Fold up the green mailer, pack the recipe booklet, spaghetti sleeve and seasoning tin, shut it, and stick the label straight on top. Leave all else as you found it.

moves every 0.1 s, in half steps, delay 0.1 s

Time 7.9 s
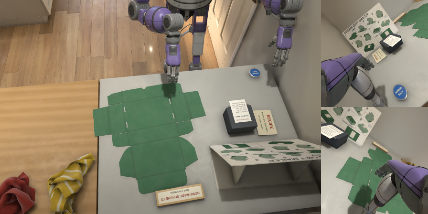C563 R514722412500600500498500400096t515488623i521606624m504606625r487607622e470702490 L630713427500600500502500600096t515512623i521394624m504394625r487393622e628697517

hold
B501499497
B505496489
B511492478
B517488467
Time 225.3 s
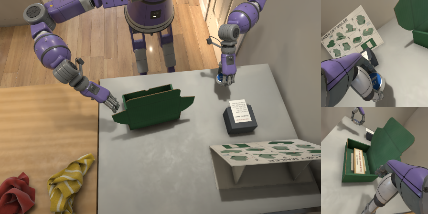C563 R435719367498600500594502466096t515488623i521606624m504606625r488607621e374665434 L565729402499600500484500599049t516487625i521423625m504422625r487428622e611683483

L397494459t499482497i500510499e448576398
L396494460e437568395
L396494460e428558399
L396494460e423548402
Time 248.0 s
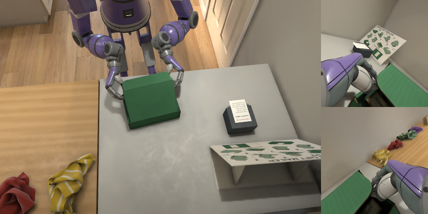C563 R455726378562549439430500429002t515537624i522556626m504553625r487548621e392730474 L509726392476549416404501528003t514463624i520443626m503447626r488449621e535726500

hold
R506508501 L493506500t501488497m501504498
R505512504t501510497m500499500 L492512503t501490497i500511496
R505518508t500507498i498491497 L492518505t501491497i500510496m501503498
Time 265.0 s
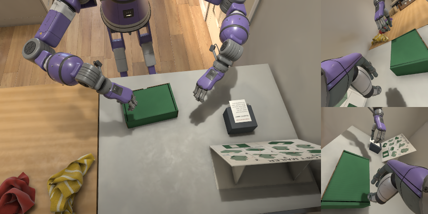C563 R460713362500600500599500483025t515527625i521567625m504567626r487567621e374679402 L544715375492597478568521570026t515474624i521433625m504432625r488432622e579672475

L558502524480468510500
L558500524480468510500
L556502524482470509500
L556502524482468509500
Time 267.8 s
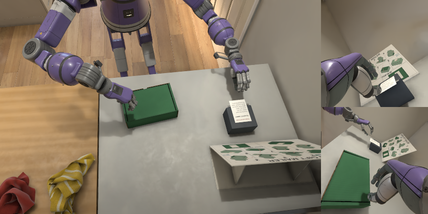C563 R460713362500600500599500483025t515527625i521567625m504567626r487567621e374679402 L588729387509558419492581558026t515474624i521433625m504432625r488432622e547719503

L501554450487500499500e445544407
L504532450e479516430
L504512466e497502462
L502500484e503498486
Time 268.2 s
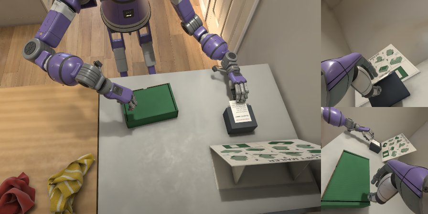C563 R460713362500600500599500483025t515527625i521567625m504567626r487567621e374679401 L588737378509553416493585553026t515474624i521433625m504432625r488432622e539724488

Le503498498
hold
Lt500498500i500502500m500503500r500503500
Lt500496500i500504500m500505500r500506500
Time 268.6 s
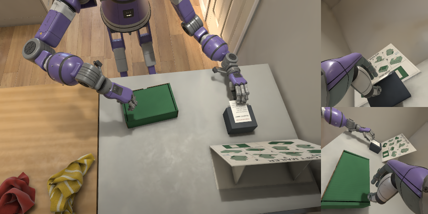C563 R460713362500600500599500483025t515527625i521567625m504567626r487567621e374679402 L588737377510553416493585553026t515474624i521433625m504432625r488432622e540724488

Lt500496500i500504500m500505500
Lt500496500i500504500m500505500r500506500
Lt500497500i500504500m500505500r500506500
Lt500497500i500504500m500505500r500506500
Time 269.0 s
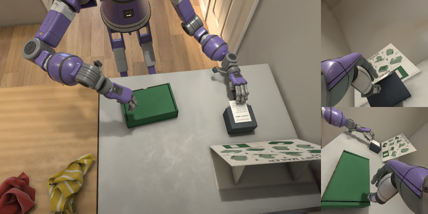C563 R460713362500600500599500483025t515527625i521567625m504567626r487567621e374679402 L588737377510553416493585553014t515469624i521439625m504440625r488441622e540724488

Lt500496500i500505500m500505500r500506500
Lt500496500i500505500m500505500r500506500
Lt500496500i500505500m500505500
Lt500496500i500505500m500505500
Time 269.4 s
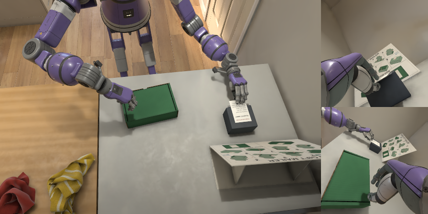C563 R460713362500600500599500483025t515527625i521567625m504567626r487567621e374679402 L588737377510553416493585553005t515465624i521445625m504445626r488448622e540724488

Lt500496500i500505500m500501499
Lm500500499
Lt500493498i499503498m500504498r500505499
Lt501487495i499507497m500506498
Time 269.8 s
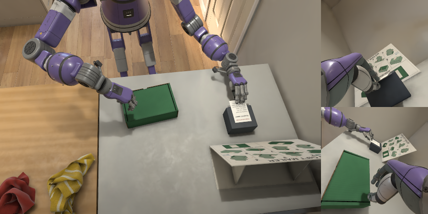C563 R460713362500600500599500483025t515527625i521567625m504567626r487567621e374679402 L588736377510553416493585553002t515464625i521447626m504446625r487449622e540724488

Lt502482493i499509496m500507498r500503498
Lr501504498
Li499509496m501507497
hold
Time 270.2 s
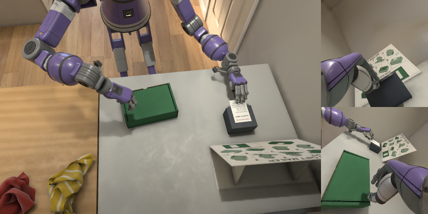C563 R460713362500600500599500483025t515527625i521567625m504567626r487567621e374679402 L588736377510553416493585552000t515461624i520448625m504447626r487450622e540724488

hold
L502496499
L502484499t501485495
L501472497
L501456497
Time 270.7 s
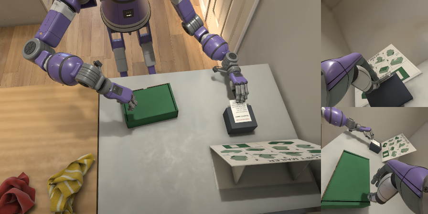C563 R460713362500600500599500483025t515527625i521567625m504567626r487567621e374679402 L588734377510553416493585553000t515460624i520449625m505449625r488450622e541723489

L501430502498500501500
L500410507e559458548
L487408509
L469422508500500500500
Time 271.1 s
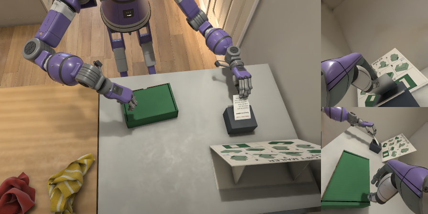C563 R460713362500600500599500483025t515527625i521567625m504567626r487567621e374679402 L588721377510553416493585552000t515459623i520449625m505449625r488453621e549719495

L441454505500498500500
L415476500
L399492498500498500500e536456522
L395498499500496500500e526470507
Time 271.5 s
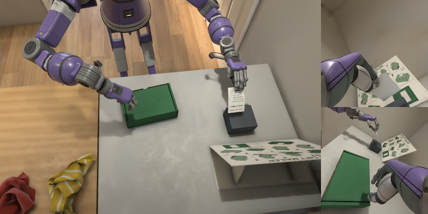C563 R460713362500600500599500483025t515527625i521567625m504567626r487567621e374679402 L576710379511553416492585553000t515459623i520449625m505449625r488453621e561706505

L396502501500496500500e513486494
L397500499
L397500499500498500500
L395500499500498500500
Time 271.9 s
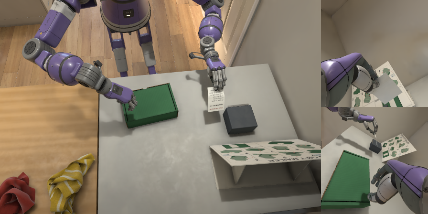C563 R460712362500600500599500483025t515527625i521567625m504567626r487567621e374679402 L554710379513553416491585552000t515459623i520449625m505449625r488453621e564702505

L392500498500496500500e463548472
L395500499500496500500e450558470
L393500500500496500500
L393500500
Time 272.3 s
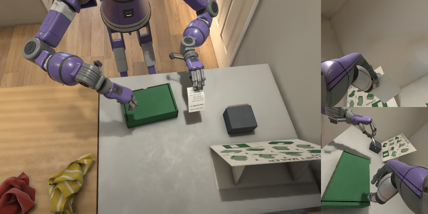C563 R460713362500600500599500483025t515527625i521567625m504567626r487567621e374679401 L529710379516553417489585552000t515459623i520449625m505449625r488453621e554715497

L395498499500498500500
L395500499500498500500
L395500499500498500500
L395502499500498500500
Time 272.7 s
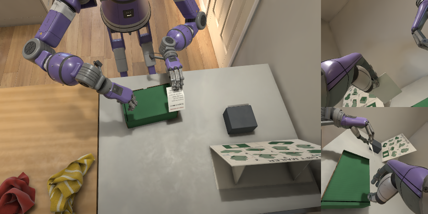C563 R460713362500600500599500483025t515527625i521567625m504567626r487567621e374679401 L510710380518553417488585552000t515459623i520449625m505449625r488453621e542723491

L397504499500496500500
L403512501
L429536501
L460558504500500500500
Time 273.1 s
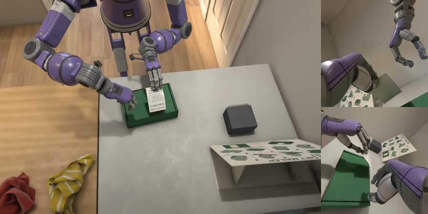C563 R460713362500600500599500483025t515527625i521567625m504567626r487567621e374679401 L486711380520553417487585551000t515459623i520449625m505449625r488453621e521731486

L477562520
L486552533
L492546531
L495540525
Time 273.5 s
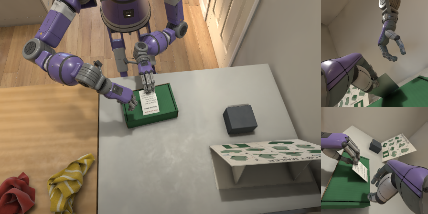C563 R460713362500600500599500483025t515527625i521567625m504567626r487567621e374679401 L481724385520553417487585551000t515459623i520449625m505449625r488453621e520731493

L496532517
L498522508
L499512503t500488495i500509496m499504498
hold
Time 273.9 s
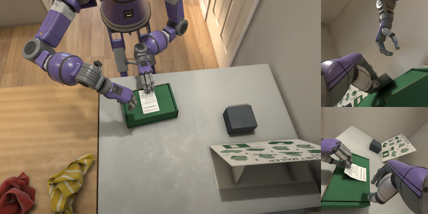C563 R460713362500600500599500483025t515527625i521567625m504567626r487567621e374679401 L480729388520553417487585551000t515459623i520449625m505449625r488453621e520731495

hold
hold
R530516507500490500500 L500500500t502477489i499515493m501507496r500502499
R561532513500478500500 L500500500500502500500t505464479i498523488m502511494r501503498
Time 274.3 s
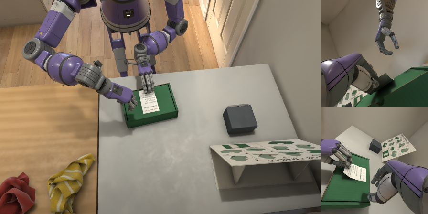C563 R461713362500600500599500483025t515527625i521567625m504567626r487567621e376680401 L480730388520553418487585551000t515459623i521449625m503449625r488453621e520731495

R576540515500474500500 L502500499500504500500t506462477i498524486m502512493r501503498
R577540517500472500500 L502500499500504500500i499525485m500513492
R572540516500472500500 Lt504464477i498525486m498515491
R565544515500474500500 L500500500500502500500m497516491
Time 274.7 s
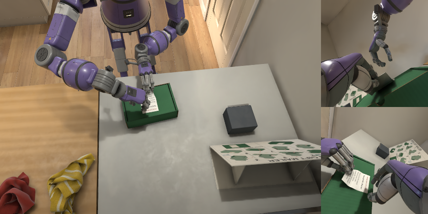C563 R476721365500600500600500503025t515527625i521567625m504567626r487567621e391685397 L480730388518553417488585552000t516458623i521449625m508449625r489456619e521731495

R544556512500484500500e542518499
R524566511 L501500502t505464478i498526485m500515492
R507546507
R502522503
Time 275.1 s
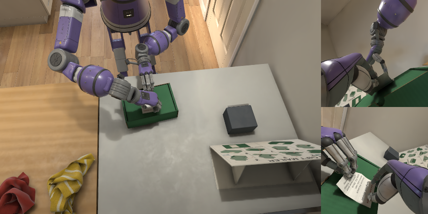C563 R485733368500600501599500513025t515527625i521567625m504567626r487567621e397689397 L480730388517553417488585552000t515457622i521449625m505448626r489456619e522730495

R500512500
R500512500
hold
R497512499500500500500 Lt505465478m500516490
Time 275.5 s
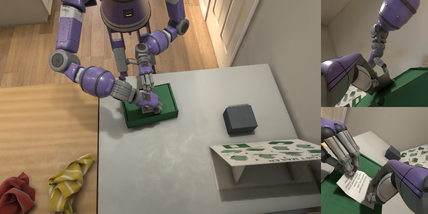C563 R485734368500600500599500513025t515526625i521567625m504566625r487567621e397690398 L480730388518553417488585552000t515457622i521449625m506448626r489456619e522730495

Rm501501500
Rt499501500 Lt503472485i498520490m500512493
Lt501490496i499507497m501504498
Lt500501500i500499500m501499500r500499500
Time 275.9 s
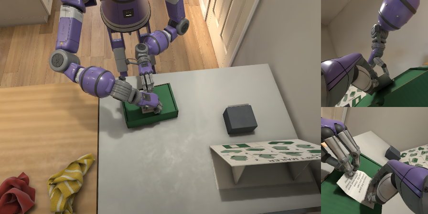C563 R485734368500600500599500513025t515526624i521567625m504567625r487567621e397690398 L480730388517553417488585552000t515457622i521449625m503448626r489456619e522730495

Lt500501500i500499500m501499500r500498500
Lt500502500i500498500m501498500r500497500
Rm499500501 Lt500502500i500498500m501498500r500497500
Rt499501500 Lt500506500i500494500m501493500r500492501
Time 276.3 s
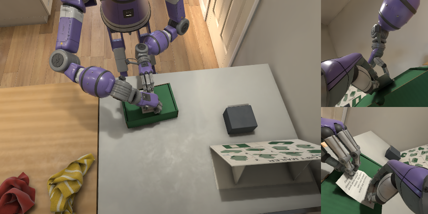C563 R485734368500600500599500513026t515526624i521567625m505567625r487567621e397690398 L480730388517553417488585552000t515460623i521446625m505446626r489454619e522730495

Lt500514501i500489500m500488500r499483502
Lt500518501i500488500m499488500
Lt500517501r499488502
Lt500512500i500495500r499493501
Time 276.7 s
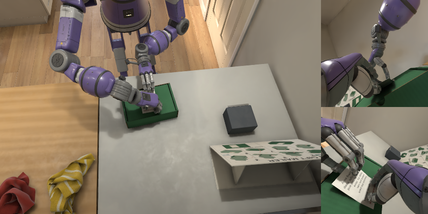C563 R485734368500600500599500513025t515526625i521567625m504566625r487567621e397690398 L480730388518553417488585552026t515475624i521435625m505434626r488437621e522730495

Rt499502499 Lr500495501
Rm500501500 L498500501t499503500
L497498509t499501500r500499500
L495498518t499499500
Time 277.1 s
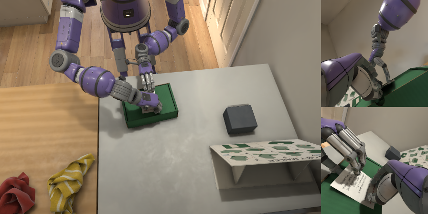C563 R485735368500600500599500513025t515526624i521567625m504566625r487567621e397690398 L480730388517553417488585552036t515483624i521432625m504432626r488431622e522730495

L495496522t500496500
Rt500504499i500498499m500499500 L494498523503500501500t500493500
Rt501510498i500494498m500498499 L487500542514500503500
Rt501515496i499491498m500496499 L481506562526498507500t500496500
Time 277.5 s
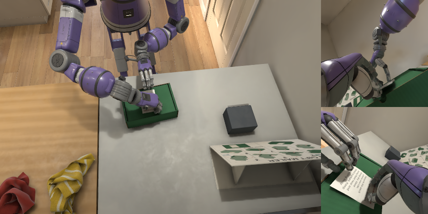C563 R485735368501600500599499513024t515527624i521566625m504566625r487567621e397690398 L479729393517555418488584553031t515478624i521431625m504432626r488431622e522730498

Rt501519495i499491498m500495499 L482518561531498508500
Rt501513497 L487536546535498506500
Rt499487504i501509502m500504502 L494558523535498506500
Rm500506503 L496568505532498506500
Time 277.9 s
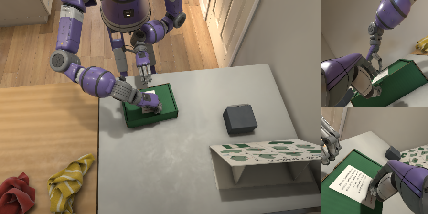C563 R485735368501600500599499513004t516541621i520558623m504562623r487567621e397690398 L476737406515575436483566573028t515475624i521431625m504432626r488431622e517729509

Ri501511503m500507503 L500552493519498504500
Rt499489502i500507502m500507502 L503522486
R498508494t499490502i500506502 L504506488
R500506493t499490501m500505502
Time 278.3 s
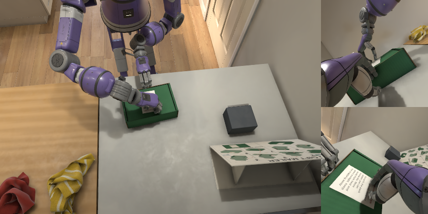C563 R485735368501600500599499513020t515530624i521565625m504566625r487567621e397690398 L476744404514580442481559578027t515475624i521431625m504434625r488431622e515730507

R498506504t499492501i500505501 Lm500497500
R494508520t499494501
R490508533 Lm499496500
R488508536t501500500 Lm499495501
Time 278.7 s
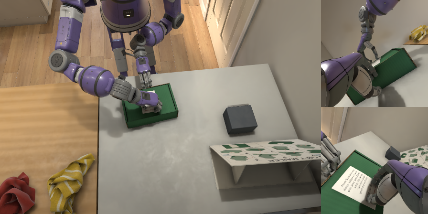C563 R484734371501600499599499513033t513522625i521570626m504569626r487567621e395690398 L476744404514580442481559578027t515475624i521431625m504434624r488431622e515730507

R488510536t501501500m500501501
R488510536t501503500i500499500m500500501 Lm500495501
R491510537t502503500m500499500 Lm500494501
R489510538t502503500i500497499m501499500 Lm500494502
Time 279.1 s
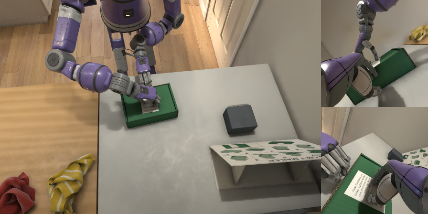C563 R482735378501600499599499513030t514524625i521570626m504568626r487567621e391692400 L476744404514581442481559578027t515475624i521431625m504434624r488431622e515730507

R488510536t502503500
R488508536i500498499m500499500 Lm499493502
R489508535t501502500i500499500
R491504534t500501500
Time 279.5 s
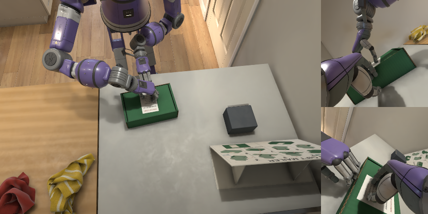C563 R481735384501600499599499513025t515527625i521567625m504567625r487567621e388693402 L476745404514581442481559578028t515475624i521431625m504433625r488431622e515730507

R494484523t501500500e489488498 Lm500493502
R492460503t501496500i500502500m500503501r500503500 L507498500
R474444467500512500500t500491500i500508500m500509500r500508500 L529498527500504500500
R451446439500522500500t500487500i500512500m500512500r500512500 L558496553497508499500m500499500
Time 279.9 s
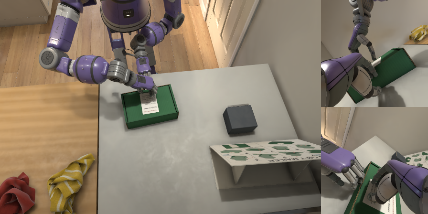C563 R479730387500600500599500512028t515526624i521568625m504569626r487569621e385691402 L477744405514580442481559578031t515475624i521431625m504427627r488431622e516730507

R440446425500528500500m500509499 L582494554497510499500m500503499
R439444420500528500500 L596494538497510499500m500505498
R440446422503528501500 L601492523497510499500m500504499
R443450427501528502500 L605488518497512499500
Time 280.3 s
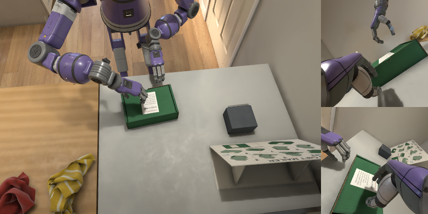C563 R466718371500600500600500492050t515514624i521579625m504579625r487580621e377684402 L495743414510579440487561578029t515475624i521431625m504430625r488431622e536721517

R465470456500516500500 L605482511494514499500
L606476503494518499500
L607476500497518499500
R502502499 L599478498497518499500
